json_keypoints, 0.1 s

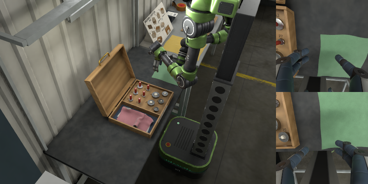R 213 -41 120, 7 6 -100, 3 -100 -5, 70, tips 0 -44 146, 12 43 147, -12 43 147. L 367 -40 120, -1 1 -100, 0 -100 -1, 69, tips 0 44 146, 12 -42 147, -12 -42 147. Base. Camera -136 1320 1357, 31 -62 -73, -90 -44 0
{"right": {"points": [204.4, -47.6, 239.8, 211.7, 3.9, 122.8, 214.5, -85.6, 117.9], "thumb": [0.0, -44.1, 145.7], "index": [11.5, 42.8, 146.8], "middle": [-11.5, 42.6, 146.7]}, "left": {"points": [368.3, -41.3, 240.4, 366.7, -84.6, 120.1, 366.6, 4.2, 120.8], "thumb": [0.0, 43.8, 146.2], "index": [11.5, -42.0, 147.2], "middle": [-11.5, -42.2, 147.1]}, "base": [0.0, 0.0, 0.000]}

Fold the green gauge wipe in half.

{"right": {"points": [205.1, -64.3, 218.9, 209.4, -10.9, 100.9, 211.1, -108.9, 97.3], "thumb": [0.0, -48.0, 145.6], "index": [11.5, 47.1, 146.5], "middle": [-11.5, 46.9, 146.5]}, "left": {"points": [369.4, -61.3, 219.1, 368.8, -108.7, 98.4, 368.5, -10.7, 99.7], "thumb": [0.0, 47.9, 146.0], "index": [11.5, -47.0, 147.1], "middle": [-11.5, -47.3, 146.9]}, "base": [0.0, 0.2, 0.000]}
